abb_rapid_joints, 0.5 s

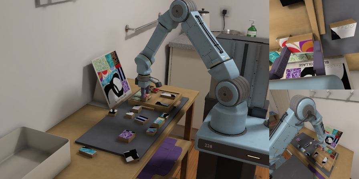R joints 109 38 5 113 -15 34 -18, -64 -455 75, 0 0 -100, 100 0 0, 49. Torso joints 545. Camera 1424 166 757, -85 -38 -37, -42 91 3
MoveAbsJ [109.0,38.2,5.1,112.9,-15.3,33.6,-17.9], vmax, fine, tool0;
g_MoveTo 49.2;
Set_torso [545.4];

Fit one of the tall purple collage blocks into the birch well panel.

MoveAbsJ [108.8,39.5,4.8,112.9,-15.0,32.2,-17.4], vmax, fine, tool0;
g_MoveTo 39.7;
